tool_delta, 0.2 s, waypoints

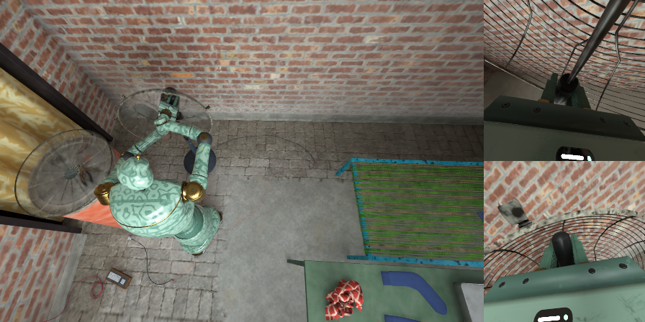R -486 1074 933, 22 4 98, 88 43 -21, 26. L -505 1110 929, 41 -49 77, -88 -44 19, 26. Base. Camera 2359, -4 91 40, 100 4 0

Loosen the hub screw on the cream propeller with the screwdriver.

R497499500510499500474 L503501499493500505474 B500500500
